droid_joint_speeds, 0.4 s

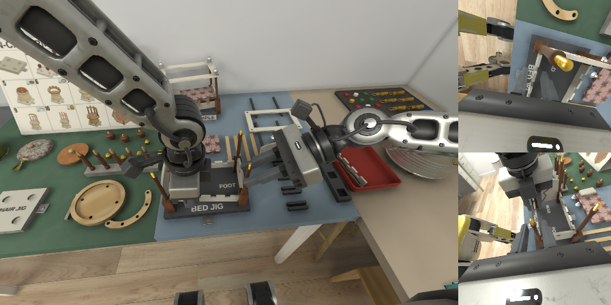R joints 79 69 -97 129 -55 32 -59, 323 -72 137, 1 87 -50, 100 -1 0, 26. L joints 133 -4 -142 118 -54 37 169, 325 57 71, 0 10 -100, 100 -1 0, 26. Torso joints 373. Base. Head -6 49. Camera 118 -9 443, 66 -7 -75, -11 -99 0

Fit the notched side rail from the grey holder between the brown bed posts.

[0.00, 0.00, 0.00, 0.00, 0.00, 0.00, 0.00, 0.76, 0.16, 0.38, 0.19, 0.10, 0.09, 0.17, -0.35, 0.76, 0.000, 0.000, 0.000, 0.000, 0.00, 0.00]
